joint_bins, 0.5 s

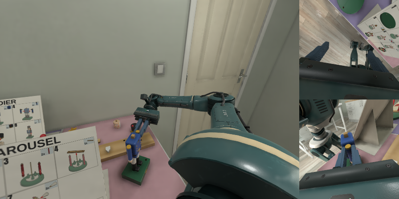R joints 75 82 -86 90 -19 96 -103, 343 -323 169, -29 92 -26, 95 30 0, 15. L joints -23 139 39 87 -46 97 -154, 429 307 357, 0 0 -100, 0 -100 0, 110. Torso joints 324. Base. Head -52 25. Camera 86 -72 483, 56 -71 -42, -78 -62 0

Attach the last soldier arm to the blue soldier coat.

127 129 128 129 128 126 128 1 128 128 128 128 128 128 128 255 128 128 128 128 128 128
